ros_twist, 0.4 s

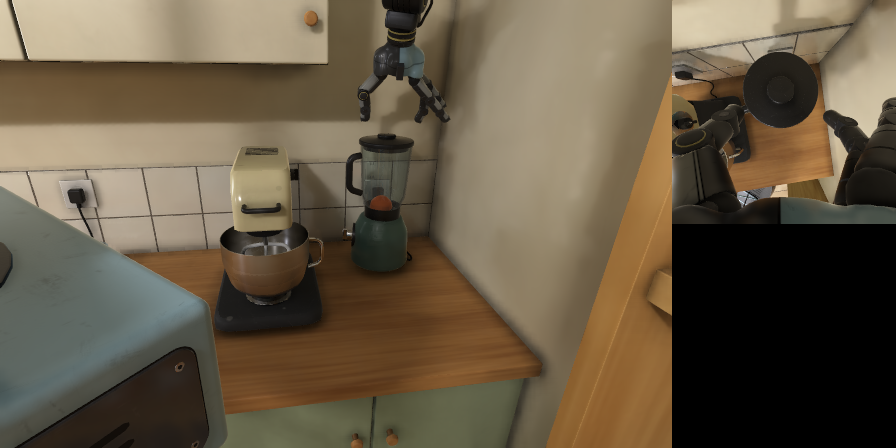R 972 228 1338, 35 23 -91, 54 -84 0, 110, tips 0 -67 176, 30 124 157, 0 66 178, -30 124 157. Camera 102 -230 1454, 75 54 -39, 59 -81 1

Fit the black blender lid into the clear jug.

twist: {linear: {x: -0.149, y: -0.124, z: 0.042}, angular: {x: 0.02, y: -0.02, z: -0.16}}
gripper: {position: 0.120}
thumb: {thumb_x: 0.000, thumb_y: 0.000, thumb_z: 0.000}
index: {index_x: 0.000, index_y: 0.000, index_z: 0.000}
middle: {middle_x: 0.000, middle_y: 0.000, middle_z: 0.000}
ring: {ring_x: 0.000, ring_y: 0.000, ring_z: 0.000}
